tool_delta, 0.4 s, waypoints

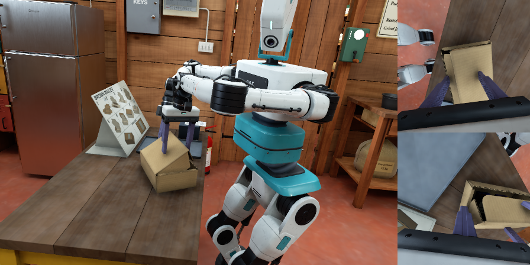R -129 459 1089, -15 93 -33, 49 -22 -84, 0. L -53 420 964, -7 100 1, -91 -6 -41, 83. Base. Camera 541, 3 34 94, 100 -8 0

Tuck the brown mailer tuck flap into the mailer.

R499499501501501500501 L500503505503500500499 B500500500
